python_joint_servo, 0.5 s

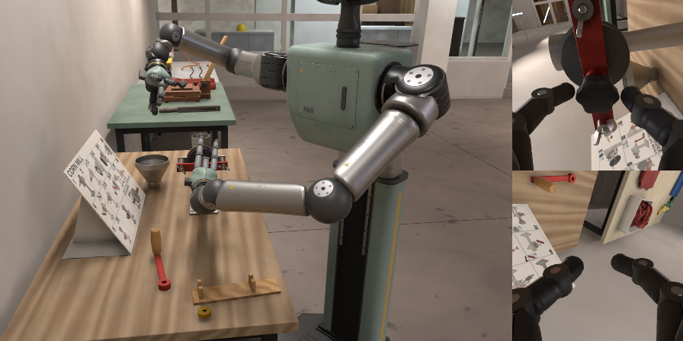R joints 99 115 -77 113 -71 48 30, 374 -452 392, 47 68 -56, -1 64 76, 24, tips 0 -22 145, 23 100 131, 0 20 146, -23 101 131. L joints 55 -1 -85 74 -35 39 26, 309 -323 199, -58 -81 -4, 20 -10 -97, 40, tips 0 30 145, 23 -101 131, 0 -28 146, -23 -102 129. Torso joints 715. Base. Camera 1074 724 696, -64 -68 -36, -73 69 1
right.servo_j([1.732, 2.008, -1.336, 1.980, -1.233, 0.841, 0.524])
right.gripper.move(0.024)
right.move_thumb(0.000, -0.022, 0.145)
right.move_index(0.023, 0.100, 0.131)
right.move_middle(0.000, 0.020, 0.146)
right.move_ring(-0.023, 0.101, 0.131)
left.servo_j([0.952, -0.021, -1.483, 1.289, -0.603, 0.687, 0.445])
left.gripper.move(0.040)
left.move_thumb(0.000, 0.030, 0.145)
left.move_index(0.023, -0.101, 0.131)
left.move_middle(0.000, -0.028, 0.146)
left.move_ring(-0.023, -0.102, 0.129)
torso.move(0.715)
base.move(0.000, 0.000, 0.000)

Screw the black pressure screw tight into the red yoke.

right.move_thumb(0.000, -0.022, 0.144)
right.move_index(0.023, 0.104, 0.128)
right.move_middle(0.000, 0.021, 0.146)
right.move_ring(-0.023, 0.103, 0.129)
left.servo_j([0.841, -0.103, -1.257, 1.147, -0.953, 0.645, 1.268])
left.gripper.move(0.041)
left.move_thumb(0.000, 0.031, 0.145)
left.move_index(0.023, -0.103, 0.128)
left.move_ring(-0.023, -0.102, 0.130)
